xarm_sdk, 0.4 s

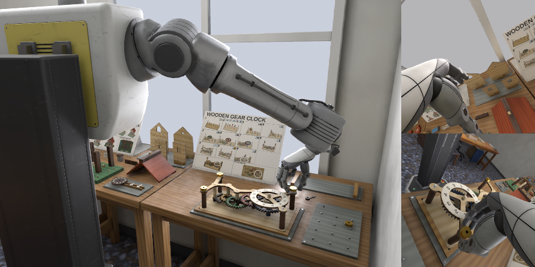R 490 -496 96, 1 0 -100, -33 94 -1, 29, tips 15 28 134, 26 73 135, 6 73 135, -11 44 71. L 649 201 370, 0 0 -100, -100 0 0, 104, tips 9 10 133, 25 -112 135, 6 -113 135, -11 -113 131. Base. Camera -565 -525 607, 90 32 -29, 33 -94 -2
right.set_servo_cartesian([489.9, -496.4, 95.7, -179.6, 0.6, -160.7])
right.set_gripper_position(241)
right.move_thumb(14.7, 27.6, 134.5)
right.move_index(25.5, 72.9, 135.3)
right.move_middle(6.3, 73.5, 135.3)
right.move_ring(-10.8, 43.7, 71.4)
left.set_servo_cartesian([649.4, 200.8, 369.8, 179.9, 0.2, -89.9])
left.set_gripper_position(850)
left.move_thumb(8.8, 9.9, 133.1)
left.move_index(24.9, -112.5, 134.8)
left.move_middle(6.5, -112.5, 135.3)
left.move_ring(-11.4, -113.2, 131.3)
base.move(0.0, 0.0, 0.0)

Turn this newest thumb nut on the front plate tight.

right.set_servo_cartesian([491.9, -495.5, 97.9, -179.8, 0.0, -120.5])
right.set_gripper_position(245)
right.move_thumb(14.6, 27.7, 134.5)
right.move_index(25.8, 73.0, 134.9)
right.move_ring(-10.7, 43.6, 70.7)
left.set_servo_cartesian([649.2, 201.6, 369.7, 179.9, 0.0, -89.9])
base.move(0.1, -0.1, 0.0)
